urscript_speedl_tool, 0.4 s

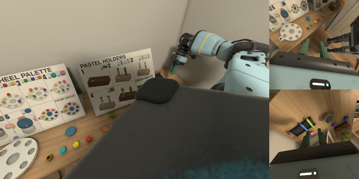R 257 440 600, -27 94 -20, 13 -17 -98, 25. L -448 299 -124, 39 63 67, 87 -2 -49, 34. Base. Head -54 46. Camera 548, 0 72 70, 100 0 0

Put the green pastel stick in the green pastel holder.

speedl(in_tool([0.042, -0.038, 0.030, 0.16, 0.21, -0.62]), a=5) # right
rq_move(197) # right
speedl(in_tool([0.000, 0.000, 0.000, 0.00, 0.00, 0.00]), a=5) # left
rq_move(177) # left
set_base([0.000, 0.000, 0.000])
set_head([0.00, 0.00])
